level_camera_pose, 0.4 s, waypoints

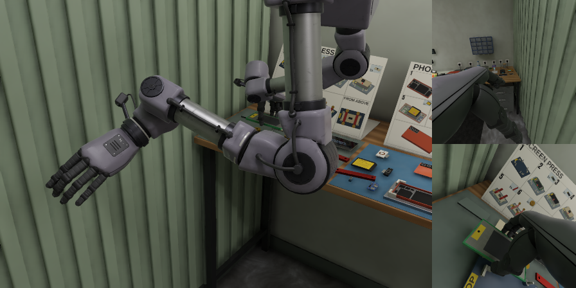R 180 694 1510, 1 100 0, 62 0 78, 65, tips 15 8 124, 24 88 126, 5 88 125, -12 43 56, -28 40 51. L -283 498 795, -62 79 6, 41 26 88, 96, tips 15 12 123, 26 -105 124, 5 -106 125, -16 -106 122, -40 -102 103. Base. Camera 1630, 0 47 88, 100 1 0
R545673627501600500562500578065t500500500i500500500m500500500r500500500l500500500 L429624449438579506541526588096t500500500i500500500m500500500r500500500l500500500 B500500500

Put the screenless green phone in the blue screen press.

R548675605500600501563500577050t502521498i499489500m500490499r500499501l500499500
